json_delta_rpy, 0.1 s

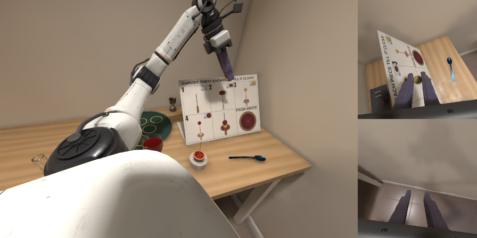R 479 -312 198, 40 -7 -91, -16 -99 0, 34. L 526 436 290, 47 -21 -86, -42 -91 -1, 19. Base. Head 63 34. Camera 110 79 422, 38 74 -56, 89 -45 0

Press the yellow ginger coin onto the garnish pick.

{"left": {"position": {"x": -14.9, "y": -14.4, "z": -11.4}, "rotation": {"roll": 0.3, "pitch": -0.3, "yaw": -4.6}, "grip": 0.00}}
